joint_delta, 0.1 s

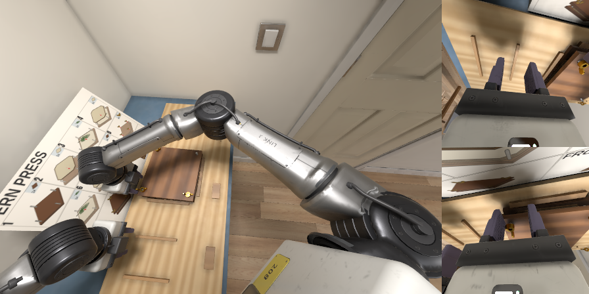R joints 86 0 -97 77 88 -83 32, 512 108 83, -1 0 -100, 71 -70 -1, 45. L joints 93 52 -103 135 84 -81 129, 363 194 113, 0 0 -100, 71 -71 0, 40. Torso joints 294. Base. Camera 209 -41 605, 36 -31 -88, -65 -76 0

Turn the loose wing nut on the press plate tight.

R500517502494498501478499 L500500500499500500500500 B500500500
